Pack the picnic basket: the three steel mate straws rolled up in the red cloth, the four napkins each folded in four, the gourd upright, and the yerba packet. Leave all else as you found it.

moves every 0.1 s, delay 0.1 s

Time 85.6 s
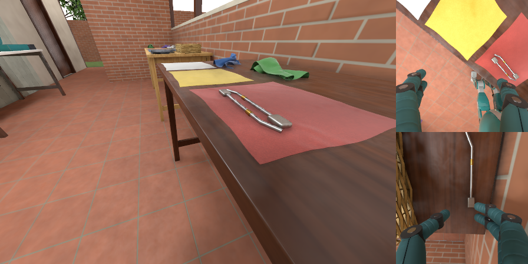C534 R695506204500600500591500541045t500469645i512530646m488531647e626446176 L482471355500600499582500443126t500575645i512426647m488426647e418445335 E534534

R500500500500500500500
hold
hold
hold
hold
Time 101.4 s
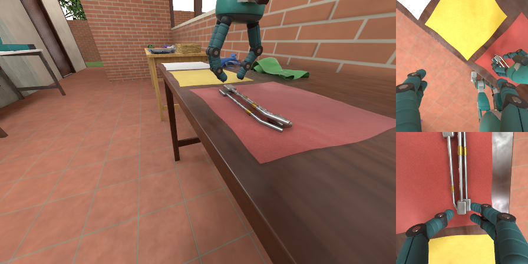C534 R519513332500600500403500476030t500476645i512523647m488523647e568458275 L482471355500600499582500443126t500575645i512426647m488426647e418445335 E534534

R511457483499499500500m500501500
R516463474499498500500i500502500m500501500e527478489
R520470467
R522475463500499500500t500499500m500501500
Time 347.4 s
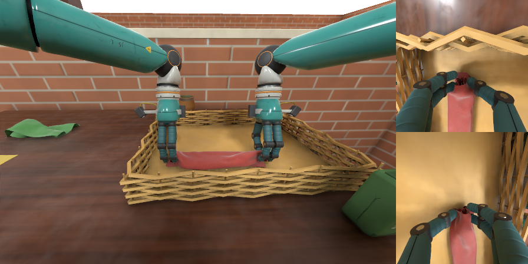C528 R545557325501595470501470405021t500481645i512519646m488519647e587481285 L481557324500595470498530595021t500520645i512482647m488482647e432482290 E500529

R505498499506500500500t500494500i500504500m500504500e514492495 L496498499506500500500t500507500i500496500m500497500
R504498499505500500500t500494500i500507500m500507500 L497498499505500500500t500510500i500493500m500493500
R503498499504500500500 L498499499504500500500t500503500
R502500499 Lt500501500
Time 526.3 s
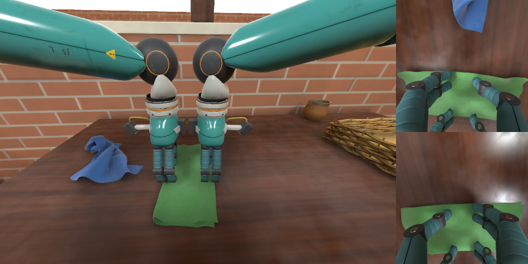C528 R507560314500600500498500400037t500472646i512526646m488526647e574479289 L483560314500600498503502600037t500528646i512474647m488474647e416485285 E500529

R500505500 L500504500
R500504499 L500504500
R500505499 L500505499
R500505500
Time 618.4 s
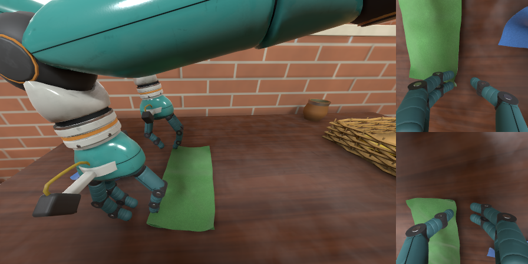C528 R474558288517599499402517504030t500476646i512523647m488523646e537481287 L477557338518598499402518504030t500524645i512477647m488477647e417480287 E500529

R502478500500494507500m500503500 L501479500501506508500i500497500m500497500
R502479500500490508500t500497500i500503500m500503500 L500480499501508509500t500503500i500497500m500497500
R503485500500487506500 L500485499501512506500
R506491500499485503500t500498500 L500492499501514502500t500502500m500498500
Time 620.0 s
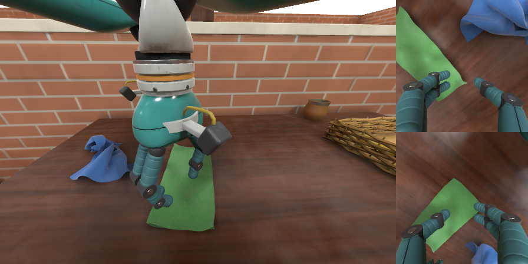C528 R493544290501600501430501429044t500469646i512530647m488530647e566471291 L476544333501600500430501572044t500531645i512470647m488470647e418469288 E500529

R513500504499485500500t500499500 L500501492500515501500t500501500i500499500
R512500506499485500500t500499500i500501500m500501500 L501500493500515500500t500501500i500499500
R512500508500485500500t500499500 L501500492499516500500t500501500i500499500
R513500510500486500500t500499500i500501500m500501500 L502500490499516500500t500501500m500499500
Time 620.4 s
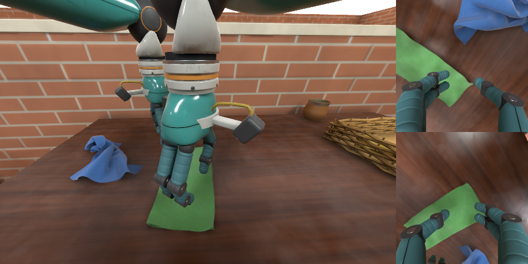C528 R499544292500600500448500414046t500468646i512531647m488531647e573470290 L477544330500600500449500586046t500532645i512469647m488469647e417469288 E500529

R512500512500486500500t500499500 L503500488499516500500t500501500i500499500
R511501514500486500500t500499500i500501500m500501500 L504501487499516500500t500501500i500499500m500499500
R509501516500486500500t500499500 L504501486499516500500t500501500
R507501518500486500500 L504501484499516500500
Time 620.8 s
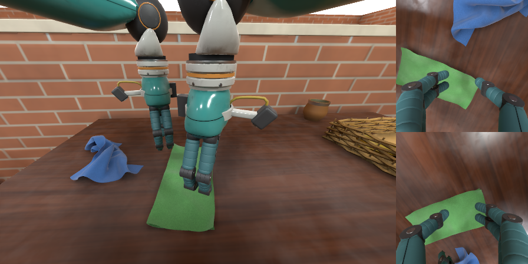C528 R505544297500600500468500405048t500467646i512532647m488532647e578470289 L478544325500600499472501596048t500533645i512468647m488468647e416469287 E500529

R503502522500486500500 L506503481499516499500
R501504524500487500500 L507505479499515499500e499498500
R499505522500489500500 L507505481499512500500e501498501
R499504519500492500500 L506503485500509500500
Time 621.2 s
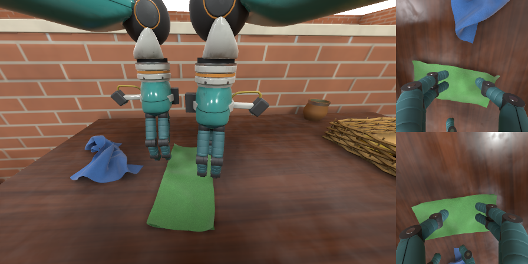C528 R507545306500600500489500401049t500466646i512532647m488532647e578470289 L480545317500600498496502600049t500534645i512468647m488468647e415469287 E500529

R499502511 L503503491500505500500
hold
R500500500
hold
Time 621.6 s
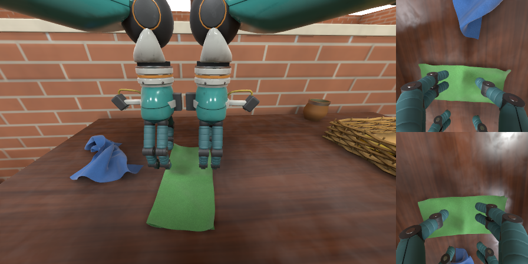C528 R506546311500600499496499400049t500466646i512532647m488532647e576471290 L482546312500600498505502600049t500534645i512468647m488468647e415469287 E500529

hold
R500505500 L500504500
R500509500 L500509500
R499514500 L500514500
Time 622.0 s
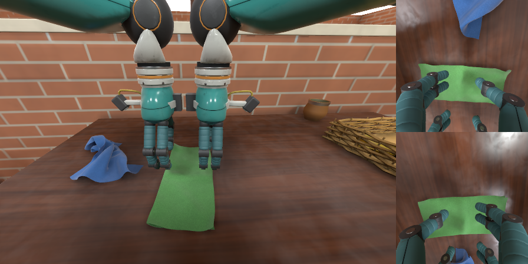C528 R506547311500600500496500400049t500466646i512532647m488532647e576471290 L482547312500600497504503600049t500534645i512468647m488468647e415470287 E500529

R499518500501500500500e496506500 L500517500
R499521499 L500520500
R499519500 L500519500
R500516500 L500516500
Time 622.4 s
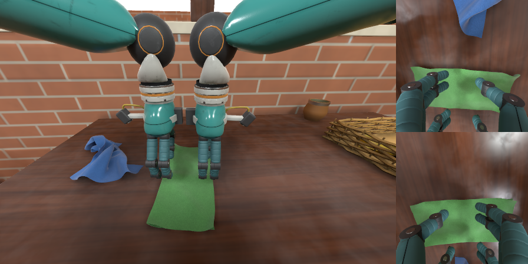C528 R506554311500600501496501400049t500466646i512532647m488532647e575475289 L482554312500600497504503600049t500534645i512468647m488468647e416474287 E500529

R500511500 L500510500500499500500
L500505500
L500502500
R499500500
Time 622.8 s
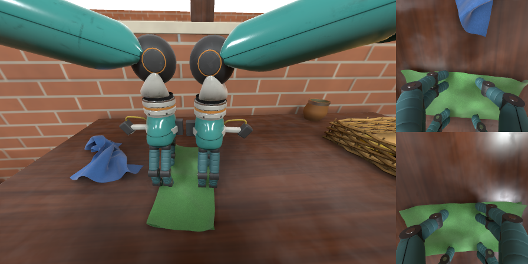C528 R506560311500600500496500400049t500466646i512532647m488532647e574478289 L482559312500600497503503600049t500534645i512468647m488468647e417477287 E500529

hold
R500500500
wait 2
R500499500
hold
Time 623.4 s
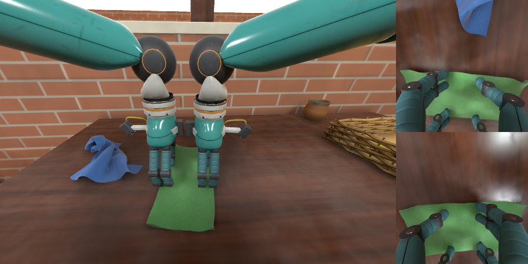C528 R506560311500600501496501400049t500466646i512532647m488532647e574478289 L482560312500600497503503600049t500534645i512468647m488468647e417477287 E500529

hold
hold
R500501500 L500501500
R500503500 L500503500
R500504500 L500504500
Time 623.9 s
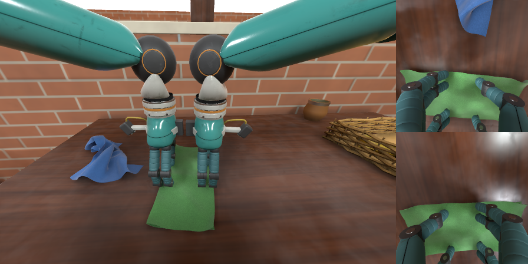C528 R506560311500600501496501400049t500466646i512532647m488532647e574478289 L482560312500600497503503600049t500534645i512468647m488468647e417477287 E500529

R500504501 L500504500
R500504501 L500504500
R500505500 L500505499
L500505499
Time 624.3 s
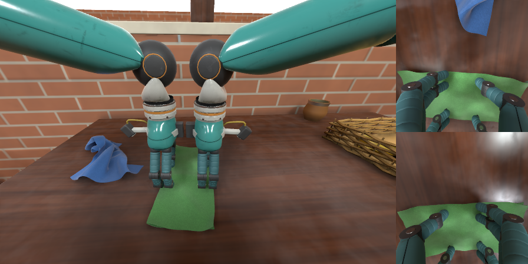C528 R506561311500600500496500400049t500466646i512533646m488532646e574479289 L482561313500600498503502600048t500533645i512468647m488468647e417478287 E500529

hold
Ri500501501m500501501 Lt500501501
Lt500502501
hold
Lm500499500
R500504500500500500500m500502501 L500504499499501500500
R500503500 L500503499
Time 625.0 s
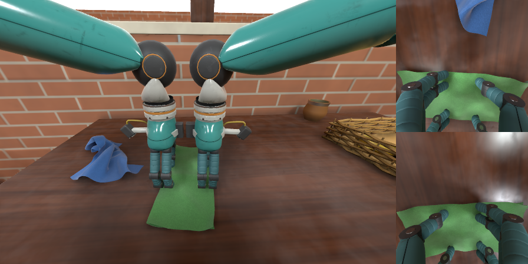C528 R506561311500600500496500400049t500466646i512532646m488532646e573479289 L482561313500600498503501600049t500533645i512468647m488468647e417478287 E500529

L500503500499500500500t500502501
hold
R500503500
hold
Rt500499500 Lt500503501
Ri500501501m500502500
R500503500499500500500 L500503499500500500500
L500504499501500500500
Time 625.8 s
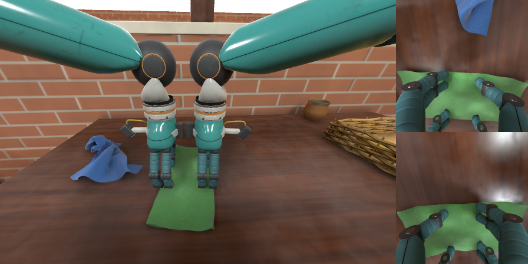C528 R506561311500600500496500400050t500466645i512533647m488533647e573479289 L482561313500600499503501600049t500533646i512468647m488467647e417478287 E500529

R500504500499500500500i500502501
Rm500499500
hold
Ri500502500 Li500499500
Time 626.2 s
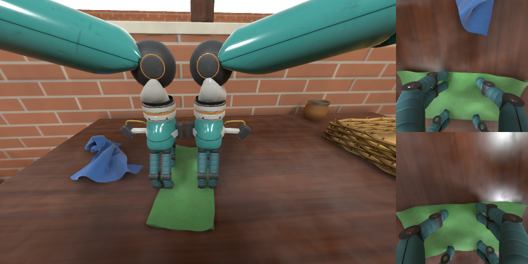C528 R506561312500600498496498400050t500466645i512533647m488533647e573479289 L482561312500600500503500600050t500534646i512467647m488467646e416478287 E500529

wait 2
Rt500502500i500498500m500498500 Lt500497499i500502500m500502500
R500504500499500500500t500508499i500494499m500494499 Lt500491498i500506499m500506499
Rt500513497i500490498m500490498 Lt500486497i500510499m500509499
Rt500513497i500489498m500490498 Lt500487497i500511498m500510499
R501504499t500511498i500490499m500491499 L499504500499500500500t500489498i500510499m500510499
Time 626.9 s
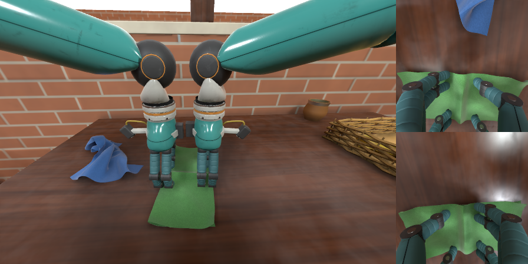C528 R505561312500600498496498400039t500472644i512528646m488528646e573479289 L482561312500600500503500600038t500527644i512472646m488472645e416478287 E500529

R501503500498500500500t500508499i500492499m500492499 Lt500493499i500508499m500508499
R501504500t500506499i500493499m500493499 L500503501t500493499i500507499m500508499
Rt500504500i500495500 L500503501t500497500i500504500m500505500
R501504499t500504500i500496500m500495500 L500504500499500500500t500498500i500503500
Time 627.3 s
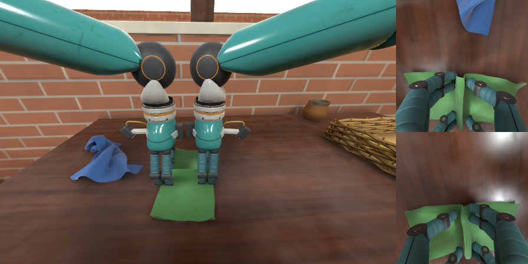C528 R505561312500600497496497400017t500484642i512517644m488518644e573480289 L482561312500600499503501600016t500515642i512483644m488482644e416478287 E500529

R501505499t500501501m500498501 Lt500501501i500501501m500501501
R501505500499500499500t500504500i500496500m500496500 L499505500t500498500i500503500m500503500
R501505500498500499500t500503500 L499505500499500501500i500502500
Rt500505499i500496499m500495499 Lt500495499i500505499m500505499
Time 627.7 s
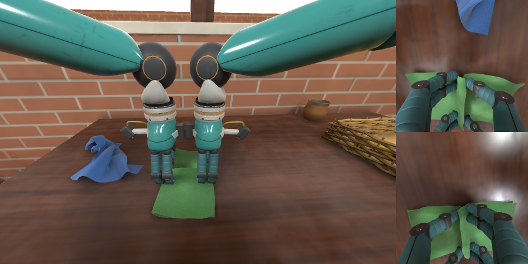C528 R505562312500600496496496400010t500487642i512514644m488515644e572480289 L482562312500600498504502600012t500514642i512485645m488484644e417478287 E500529

R501505499499500500500t500504499i500496499m500495499 L500505500499500500500t500494499i500505499
R501505499499500500500t500504499i500496499m500495499 L499505499i500505499m500505500
R501505499 L499505499498500500500t500494499i500506499
Rt500504500i500497500 L499504499m500505499
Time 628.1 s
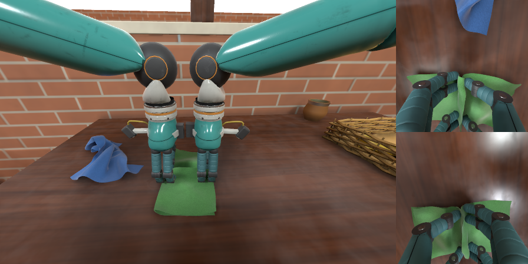C528 R505562312500600495496495400004t500490641i512510643m488512644e572480289 L482562313500600498504502600008t500512642i512486645m488487644e417479287 E500529

R501505499498500500500i500497500m500496500 Lt500494498i500507498m500505499
Rt500504499m500495499 Lt500493498
Rt500505499i500495499m500494499 Lm500505499
R501505499 L499505499498500500500
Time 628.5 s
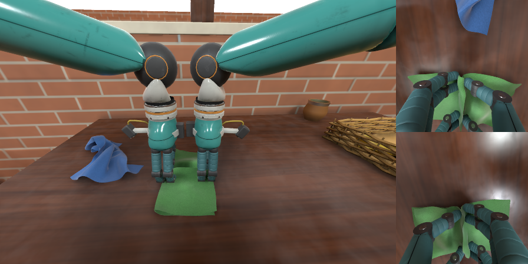C528 R505561312499600494496494400003t500491642i512510644m488511645e572480289 L482561313500600497504503600007t500511643i512486645m488488645e417479287 E500529

Li500508498m500506498
R501505499t500506498i500495499m500494498 L499504499
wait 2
R501504499i500495498m500493498
Rt500507498
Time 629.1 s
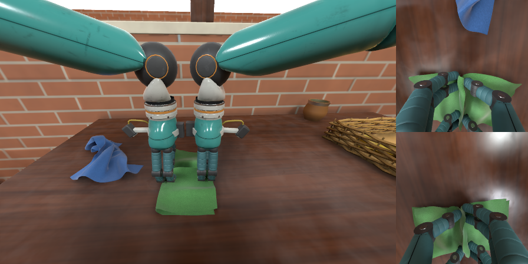C528 R505561312499600494496494400001t500491643i512508645m488510645e572480289 L482561313500600496504504600007t500511643i512487645m488488645e417479287 E500529

Ri500495498
hold
Ri500494498
Rt500507497m500493498
R501503499 L498503499
R501499499 L498499499
R502493499499500499500 L498493500t500493497
R502486500t500507497i500494498m500493497 L499486500t500492497
R501483500 L499483500m500505499
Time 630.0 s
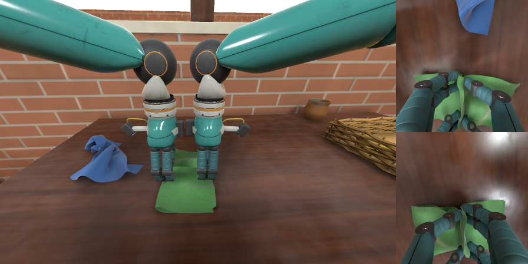C528 R505559311500600493496493400000t500493643i512507645m488508645e573479289 L482560312500600495504505600005t500511643i512488645m488490644e417478287 E500529

R501483500500500500500 L499483499500500501500i500507498
R501483499501500500500m500494498 L499483499
R501483499 L499483500501500500500t500492497i500508497m500505498
R501482500501500500500 L499482500m500506498
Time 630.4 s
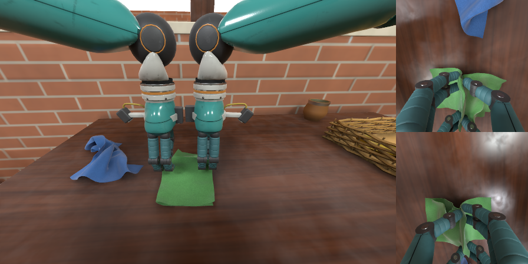C528 R505552311500600494496494400000t500493643i512507645m488508645e574475290 L482552312500600495504505600004t500510643i512488646m488490645e416473287 E500529

R501482500 L499482500i500508497
R501483500501500499500t500507497i500494498 L499483500501500500500
R501483500 L499483499t500493497
R501483499501500500500m500493497 L499483499
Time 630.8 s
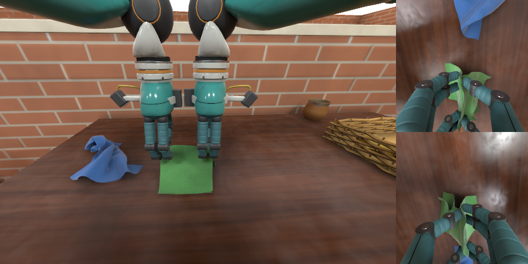C528 R505543311500600496496496400000t500493643i512507645m488508645e575470290 L482544312500600497504503600003t500509643i512488646m488490645e414469287 E500529

R501482499e502487500 L500482500501500500500t500494498i500507498m500506498
R500483500501500500500 L500482500
R500483500t500507497 L499483500e499487499
R500485500501500500500 L499485500m500507497
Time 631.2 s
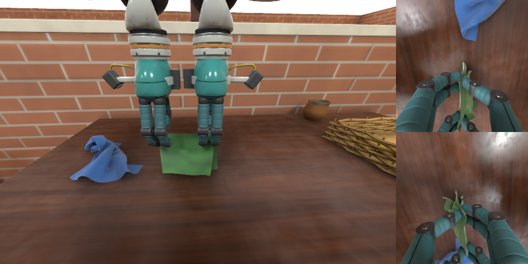C528 R506535311500600498496498400000t500493643i512507645m488507645e576465290 L482536312500600499504501600000t500507642i512491645m488491645e413465286 E500529

R501488500 L500488499501500500500t500493497i500507497
R501493499 L500494499
R500497500 L500497500
hold
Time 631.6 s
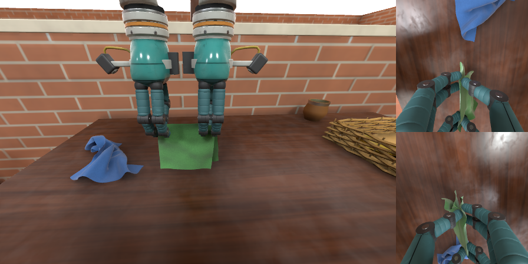C528 R506530311500600499496499400000t500493643i512507645m488507645e577462289 L482530312500600500504500600000t500507643i512491645m488491645e413461286 E500529

hold
hold
hold
hold
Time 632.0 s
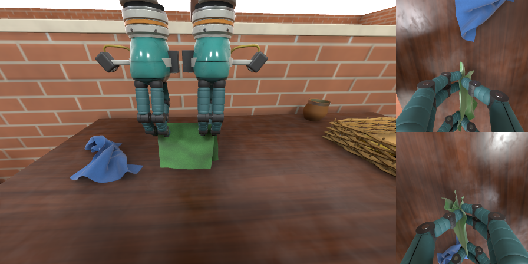C528 R506530311500600499496499400000t500493643i512507645m488507645e577462289 L482530312500600500504500600000t500507643i512491645m488491645e413461286 E500529

hold
hold
hold
hold
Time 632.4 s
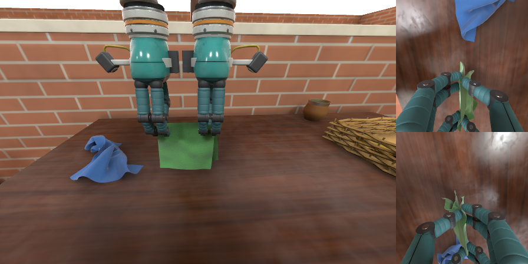C528 R506530311500600499496499400000t500493643i512507645m488507645e576462289 L482530312500600500504500600000t500507643i512491645m488491645e413461286 E500529

hold
hold
hold
hold
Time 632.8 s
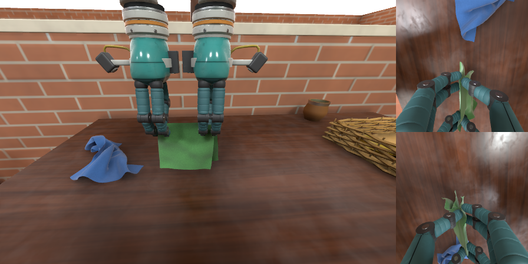C528 R506530311500600499496499400000t500493643i512507645m488507645e576462289 L482530312500600500504500600000t500507643i512491645m488491645e413461286 E500529

hold
R502497504 L502497504
R505494508 L504494509
R508490514500499500500 L508490513
R510488517 L510488516500499500500
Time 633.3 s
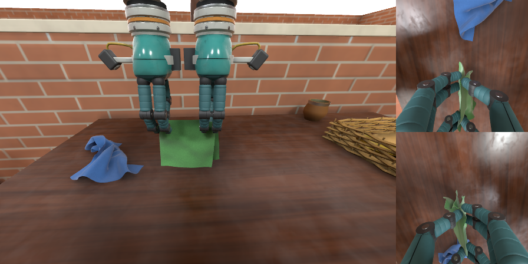C528 R507529313500600499496499400000t500493643i512507645m488507645e577462289 L483529314500600500503500600000t500507643i512491645m488491645e414460287 E500529

R511487519501499500500 L510487518
R510487519501499500500 L511487518500499500500
R510487519500499500500 L511487518
R510487519500499500500 L510486517500499500500
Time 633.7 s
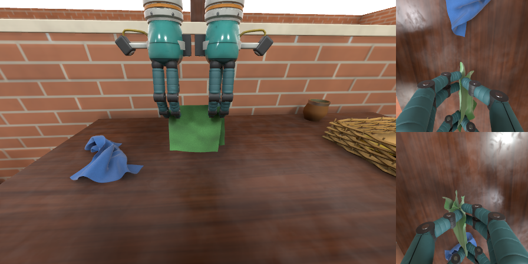C528 R511523321500600499498499400000t500493643i512507645m488507645e578459289 L487523321500600499502501600000t500507643i512491645m488491645e421459288 E500529

R510486519501498500500 L510486518
R511486519 L511487518501499500500
R511487518 L511487517501499500500
R510487518500499500500e497491500 L510487517500499500500
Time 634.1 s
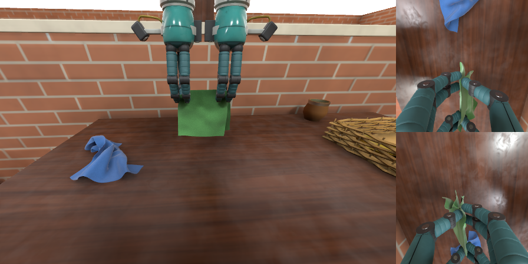C528 R516517329500600500500500400000t500493643i512507645m488507645e578457289 L492517329500600499501501600000t500507643i512491645m488491645e429457290 E500529

R509487518 L510487518500499500500
R509487518501499499500 L510487518
R508490515 L508489514501499500500
R506492511501499500500 L506492509
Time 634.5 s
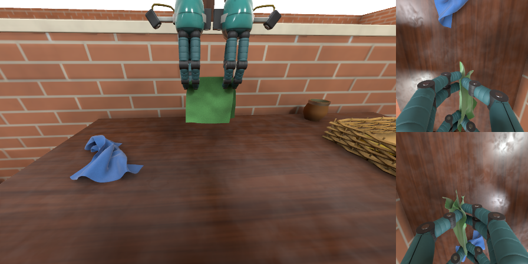C528 R520511337500600500501500400000t500493643i512507645m488507645e576454289 L496511337500600499499501600000t500507643i512491645m488491645e438455291 E500529

R503496505 L503497505
L501499502
hold
hold
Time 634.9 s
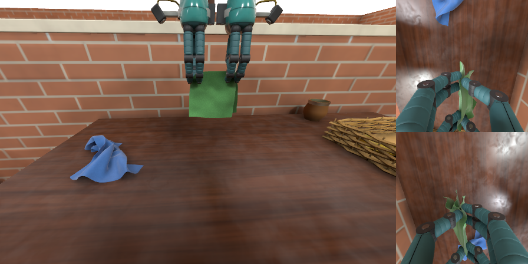C528 R521509340500600500502500400000t500493643i512507645m488507645e576453289 L498509340500600500499500600000t500507643i512491645m488491645e442454291 E500529

Rm500494498
hold
R500501500t500507497i500493497
hold
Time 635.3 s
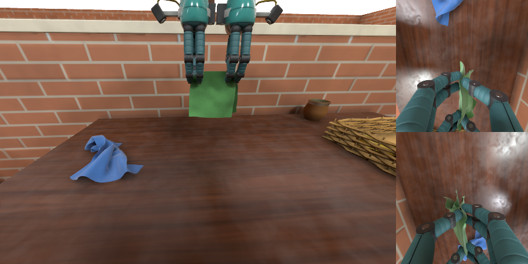C528 R521509340500600501502501400000t500493643i512507645m488507645e576453289 L498509340500600500499500600000t500507643i512491645m488491645e442454291 E500529

hold
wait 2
B500499500
B500497500
R500500500 B500495500
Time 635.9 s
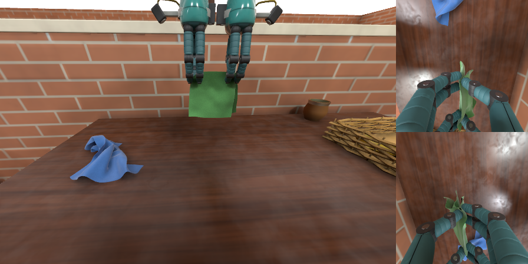C528 R521509340501600500502500400000t500493643i512507645m488507645e576453289 L498509340500600500499500600000t500507643i512491645m488491645e442454291 E500529

B500493500
B500491500
B500490500
B499488501
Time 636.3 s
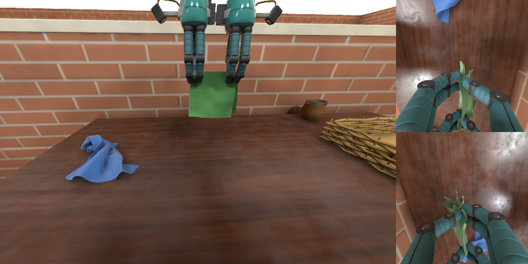C528 R521509340501600500502500400000t500493643i512507645m488507645e575453289 L498509340500600500499500600000t500507643i512491645m488491645e441454291 E500529

B499486501
B500483500
B500482500
B500480501
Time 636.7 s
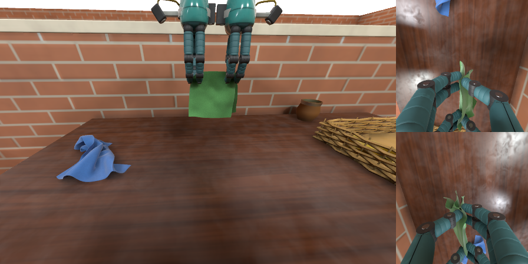C528 R521509340501600501502501400000t500493643i512507645m488507645e575453289 L498509340500600500499500600000t500507643i512491645m488491645e441454291 E500529

B500479501
B499477500
B499476500
B500474501
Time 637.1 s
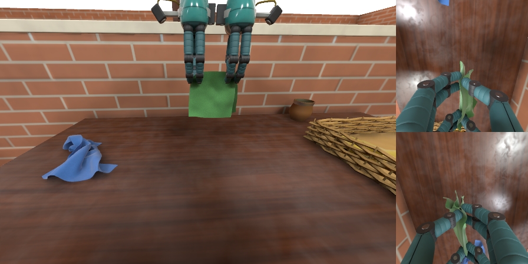C528 R521509340501600500502500400000t500493643i512507645m488507645e574453289 L498509340500600500499500600000t500507643i512491645m488491645e441454291 E500529

B500472501
B499471501
B499470501
B500468501
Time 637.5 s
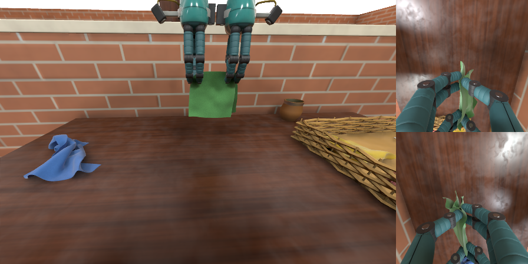C528 R521510340500600500502500400000t500493643i512507645m488507645e574453289 L498509340500600500499500600000t500507643i512491645m488491645e440454291 E500529

B500467501
B499466500
B499465500
B499464501
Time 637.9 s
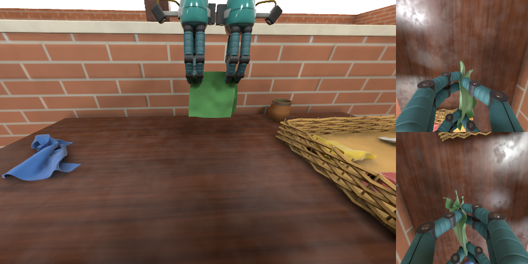C528 R521510340501600500502500400000t500493643i512507645m488507645e574453289 L498509340500600500499500600000t500507643i512491645m488491645e440454291 E500529

B499464501
B500463501
B500462501
B499461501
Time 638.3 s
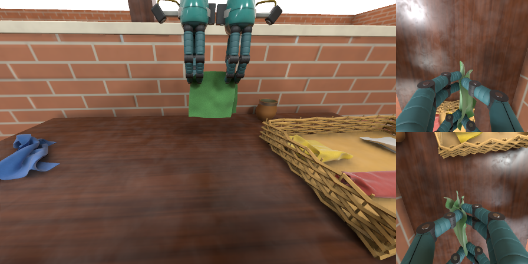C528 R521509340501600501502501400000t500493643i512507645m488507645e574453289 L498509340500600500499500600000t500507643i512491645m488491645e440454291 E500529

B499461501
B499461501
B499460501
B500460501
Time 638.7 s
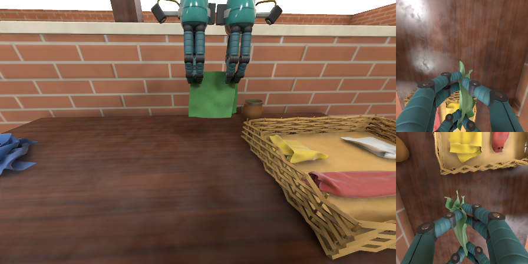C528 R521509340500600501502501400000t500493643i512507645m488507645e574453289 L498509340500600500499500600000t500507643i512491645m488491645e440454291 E500529

B500460501
B499460501
B499460501
B499461501
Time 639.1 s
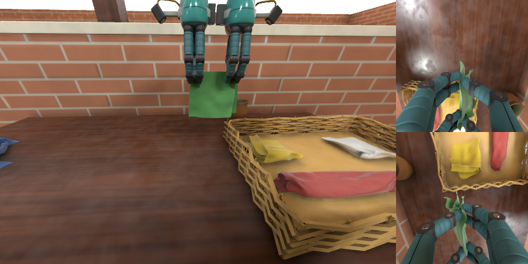C528 R521509340500600500502500400000t500493643i512507645m488507645e574453289 L498509340500600500499500600000t500507643i512491645m488491645e440454291 E500529

B499461501
B499461501
B500462501
B500463501
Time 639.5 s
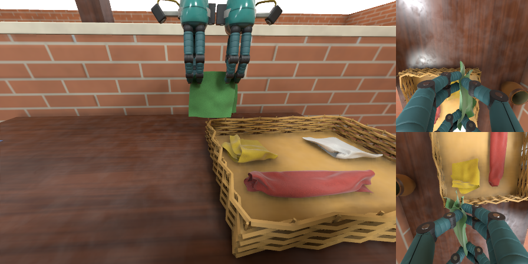C528 R521509340500600500502500400000t500493643i512507645m488507645e574453289 L498509340500600500499500600000t500507643i512491645m488491645e440454291 E500529

B499463501
B499463501
B499464501
B500466501
